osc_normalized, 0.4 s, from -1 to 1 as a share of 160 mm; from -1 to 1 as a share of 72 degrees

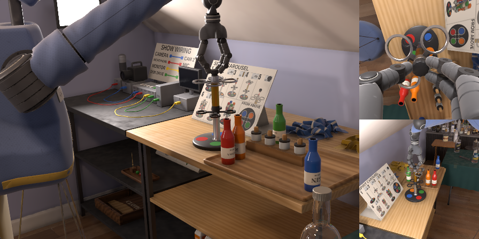R 749 212 310, -1 1 -100, 99 13 -1, 22, tips 0 -23 176, 15 21 178, -15 22 177. Base. Camera 168 -1652 663, 22 94 -27, 97 -24 -6

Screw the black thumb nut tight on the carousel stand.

[0.001, -0.003, 0.000, 0.000, 0.001, 0.148, 0.67, 0.000, -0.054, 0.014, 0.000, 0.055, 0.012, 0.000, 0.048, 0.011, 0.000, 0.000, 0.000]
